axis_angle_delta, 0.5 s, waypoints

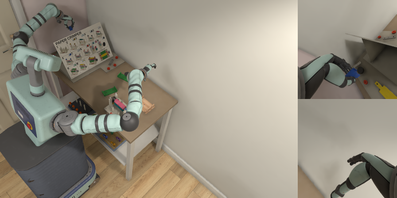R 648 -238 313, 47 7 -88, 87 13 48, 81, tips 13 -10 103, 18 89 104, 3 90 105. L 601 539 241, 3 0 -100, -100 6 -3, 15, tips 13 -25 105, 21 -52 106, 6 -53 105. Base. Camera -174 -891 1363, 50 38 -78, 69 -72 9

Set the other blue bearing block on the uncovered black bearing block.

right position: 0.0 0.0 0.0; index: 0.0 0.0 0.0
left position: -1.1 -12.1 11.0; rotation: -0.04 -0.13 -0.99 19.5; gripper: 0.0; thumb: 0.2 -1.4 -0.4; index: -0.1 0.7 -0.2; middle: -0.1 0.5 -0.2
